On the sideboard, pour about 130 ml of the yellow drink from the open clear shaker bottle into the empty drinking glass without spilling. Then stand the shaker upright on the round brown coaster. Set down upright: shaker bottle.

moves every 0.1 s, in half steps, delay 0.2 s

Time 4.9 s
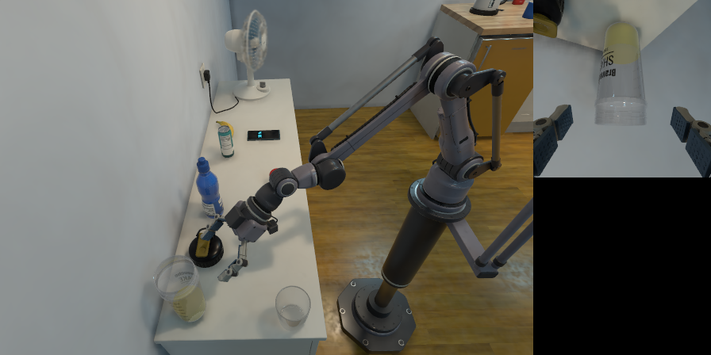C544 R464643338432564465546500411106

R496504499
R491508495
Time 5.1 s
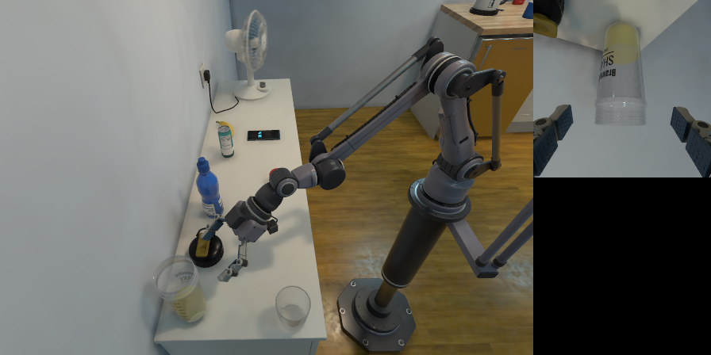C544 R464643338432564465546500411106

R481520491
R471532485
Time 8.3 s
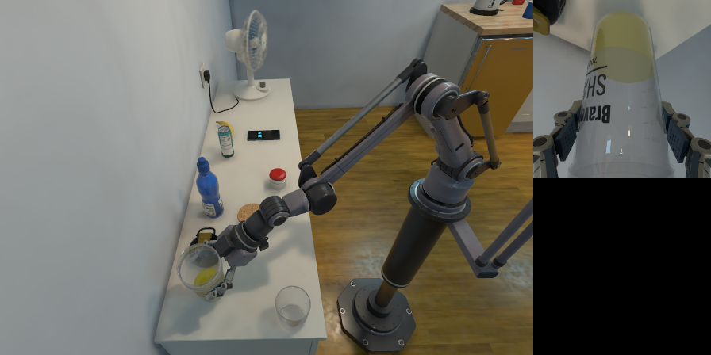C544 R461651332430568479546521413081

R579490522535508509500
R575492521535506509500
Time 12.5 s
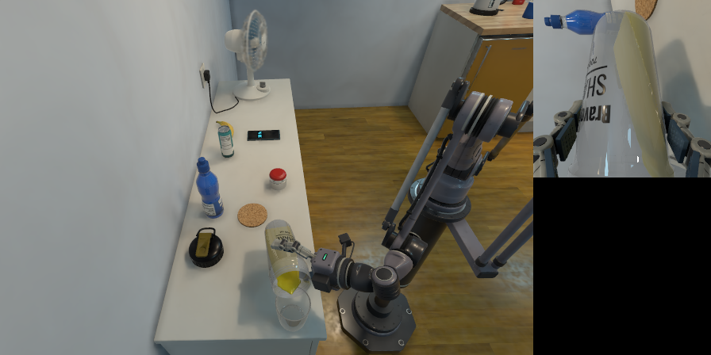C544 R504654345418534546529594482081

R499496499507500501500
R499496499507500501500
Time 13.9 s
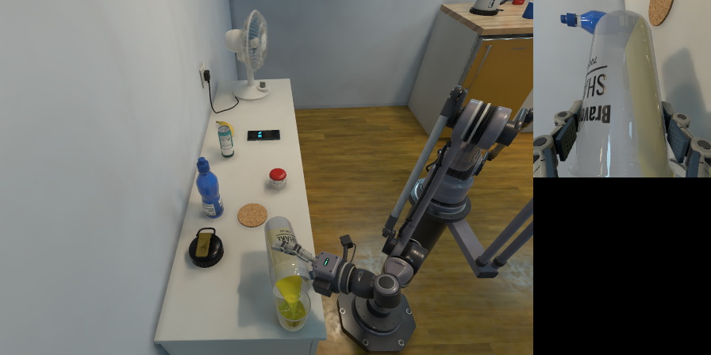C544 R504653344418528550527596492081

hold
hold
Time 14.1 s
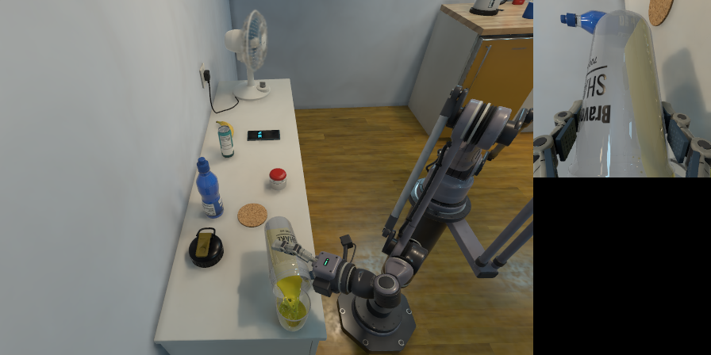C544 R504653344418528550527596492081

hold
hold
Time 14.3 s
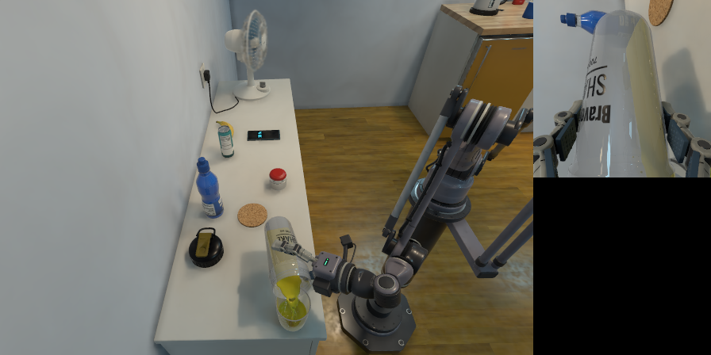C544 R504653344418528550527596492081

hold
hold
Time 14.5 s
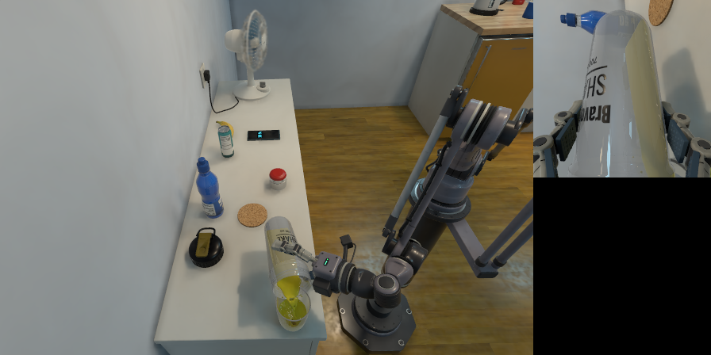C544 R504653344418528550527596492081

hold
hold
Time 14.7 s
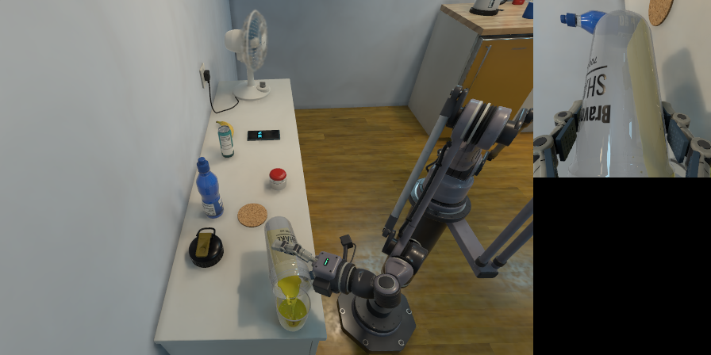C544 R504653344418528550527596492081

R501498499503500500500
hold
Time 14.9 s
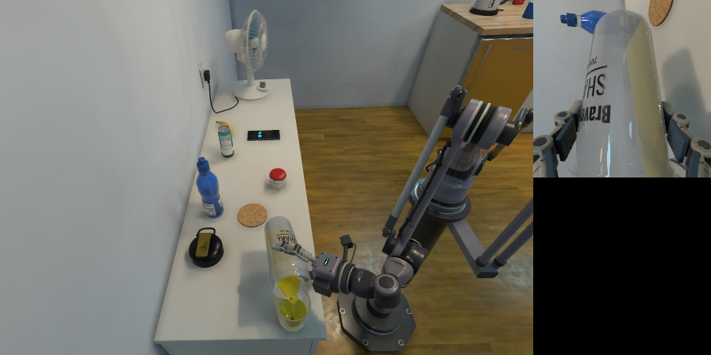C544 R504653344418528550527596492081

R499498499503500500500
R499498499503500500500
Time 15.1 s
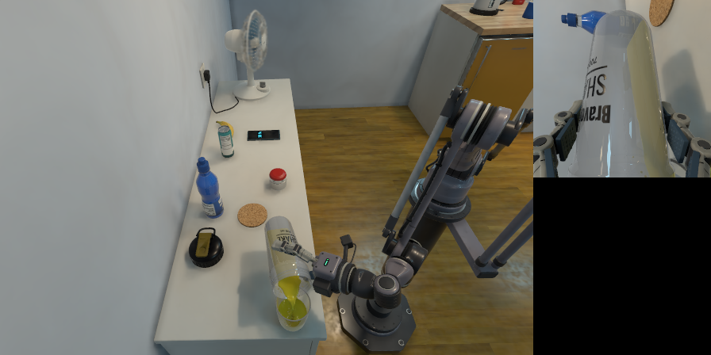C544 R504652344418527550527596493081

R500498500504500501500
R501500499
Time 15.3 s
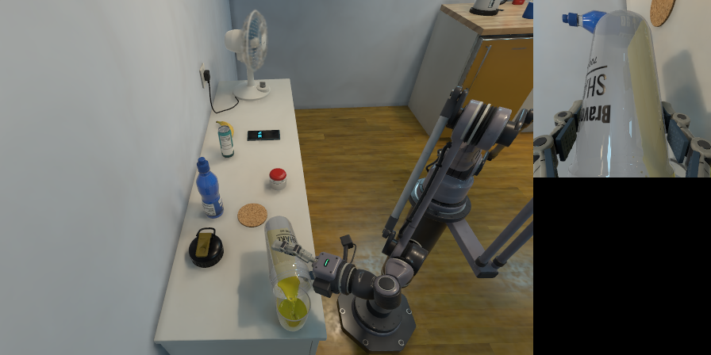C544 R504652344418527550527596493081

hold
R500498500
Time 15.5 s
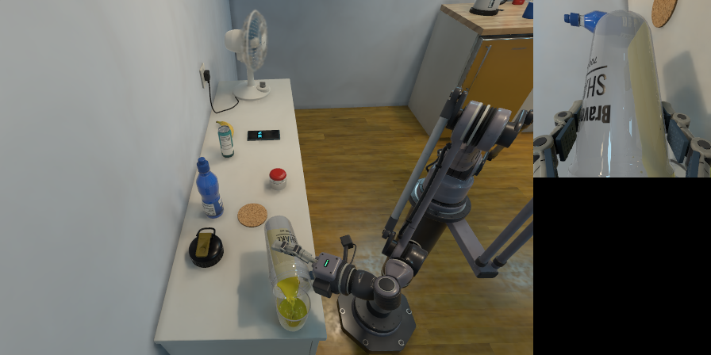C544 R504652344418526550527596495081

R500498500497500500500
R500500500493500499500
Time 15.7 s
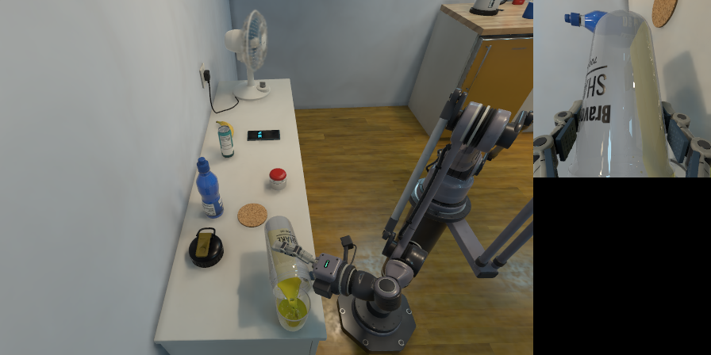C544 R504652344418526550527596495081

R499500501481500497500
R498500506471500496500
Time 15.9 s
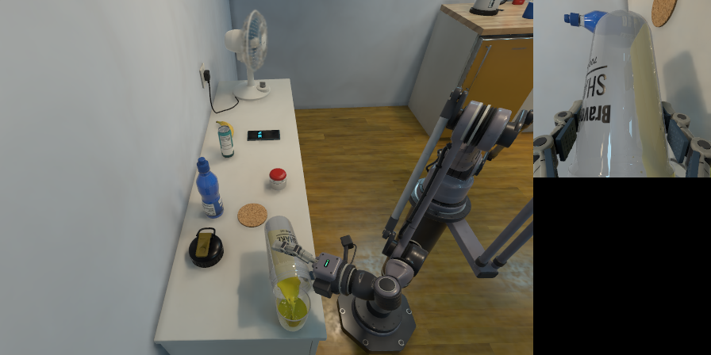C544 R504652344418527550527596493081

R498502511466500496500
R495502514464500498500
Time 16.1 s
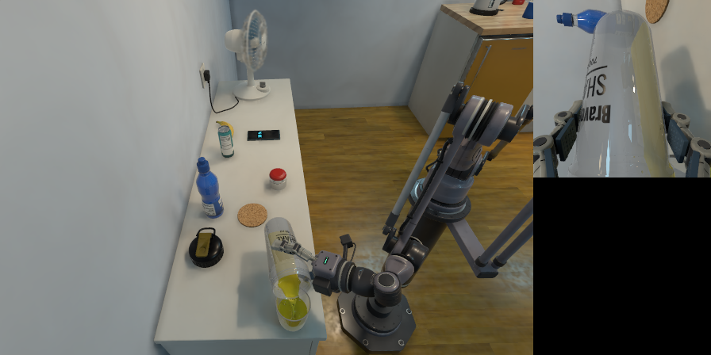C544 R504652344418532548528595485081

R491502522463502499500
R489500528463502499500
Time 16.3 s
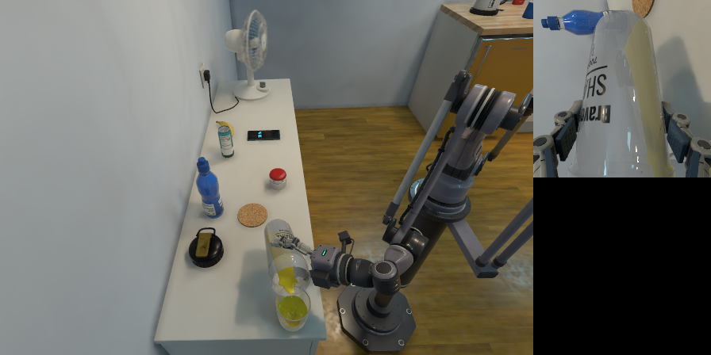C544 R504653345418539543529592473081

R489500533463504499500
R487502539463504499500
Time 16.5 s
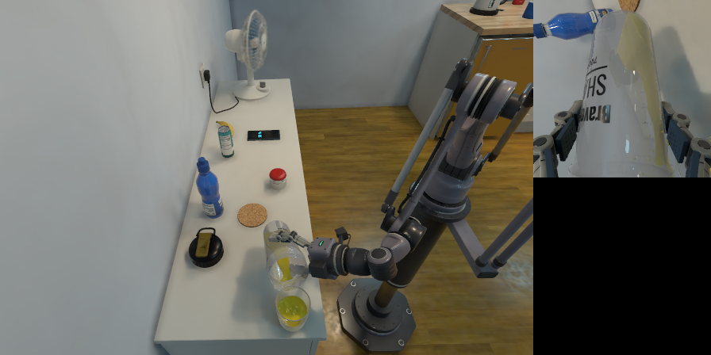C544 R502653348419545538529587460081

R483500544462504501500
R482498548462506501500
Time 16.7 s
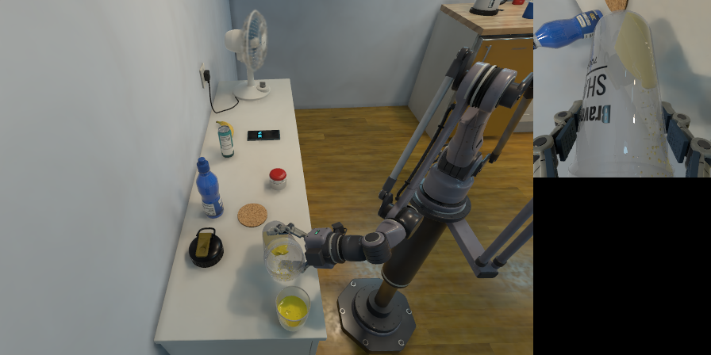C544 R501653352420550532529580447081

R481498555465508501500
R477498560465508501500
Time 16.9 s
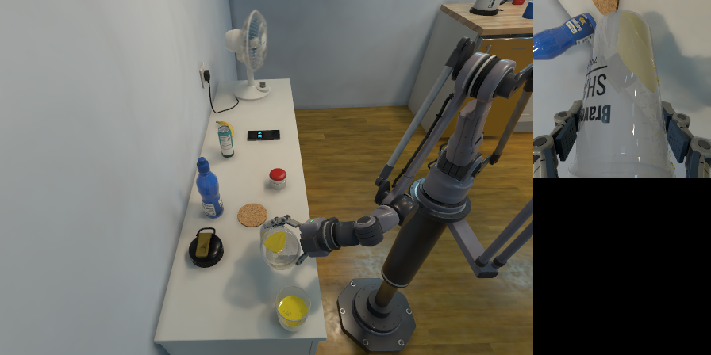C544 R499653357420554526528571436081

R474496565463508502500
R475496568465510501500
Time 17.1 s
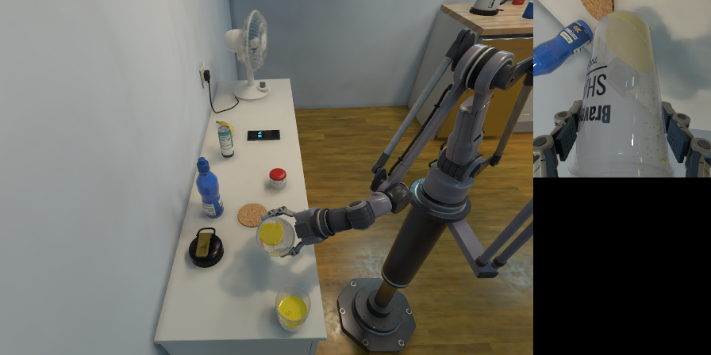C544 R497653363420557520525562426081

R472498571466512499500
R469496574465512501500
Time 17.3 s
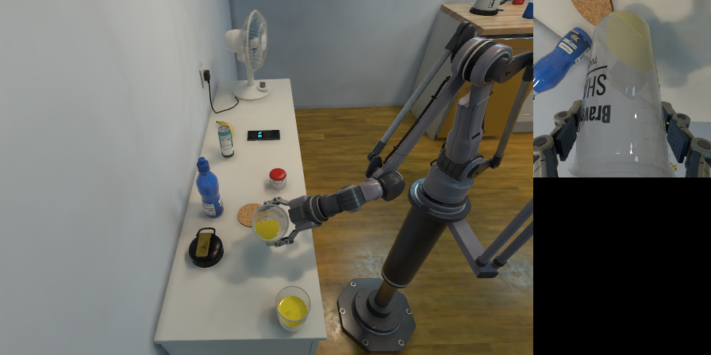C544 R494653370421559514523551417081

R467494580465512501500
R467496583464512498500
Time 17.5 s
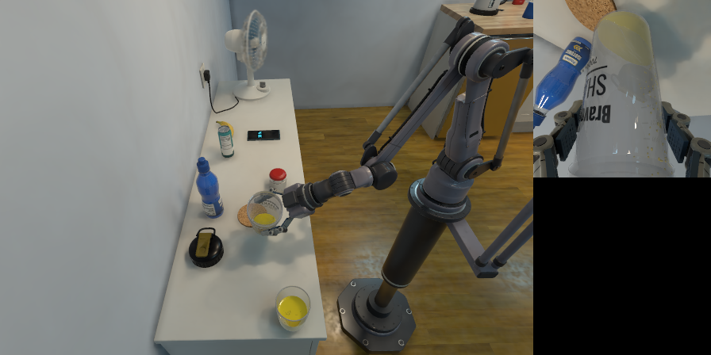C544 R491653378421561510519539410081

R467500583466512496500
R465502579467512498500
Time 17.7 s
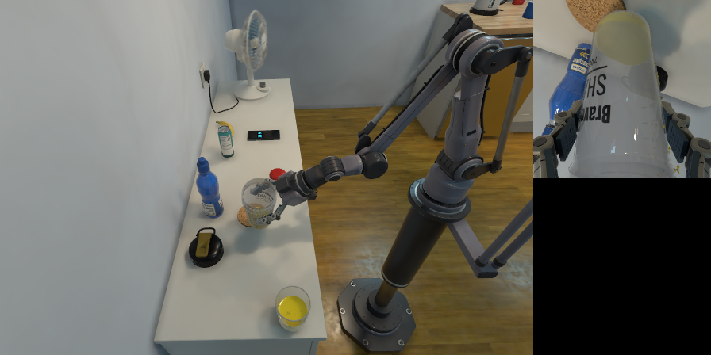C544 R487652386422562505515526405081

R470510567473512497500
R478516552480508498500
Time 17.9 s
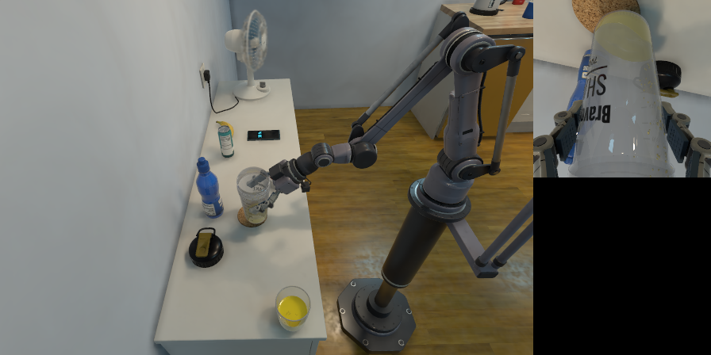C544 R484653395423563500511513402081

R486520531489504498500
R494518513
